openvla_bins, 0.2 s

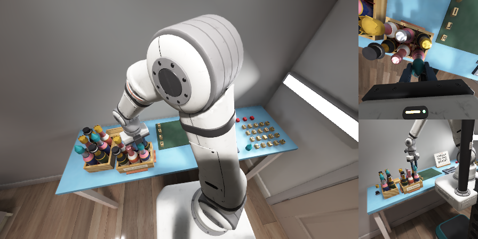R -193 126 639, 0 66 75, 83 -41 36, 33. Base. Head -8 49. Camera 765, 0 -66 -75

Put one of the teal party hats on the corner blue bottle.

128 128 128 128 128 128 74 128 128 128 128 128
